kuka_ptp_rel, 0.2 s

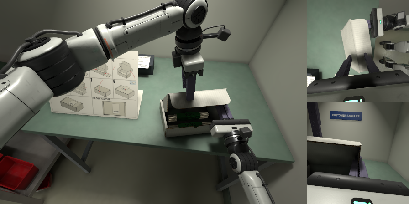R joints -12 10 -3 101 13 5 -3, 562 -249 133, 99 8 8, 8 -100 -3, 3. L joints 85 -6 -77 57 83 -90 -21, 518 -107 209, 2 -17 -99, -99 -12 0, 49. Torso joints 398. Base. Head 2 50. Camera 146 3 583, 64 2 -76, 3 -100 0

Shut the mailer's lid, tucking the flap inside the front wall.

R: PTP_REL {A1 -0.10, A2 -0.01, A3 0.02, A4 0.14, A5 -0.01, A6 0.00, A7 -0.02}
R: GRIP(3.6)
L: PTP_REL {A1 -0.29, A2 -1.36, A3 -0.06, A4 -2.58, A5 0.05, A6 0.25, A7 -1.31}
L: GRIP(43.6)
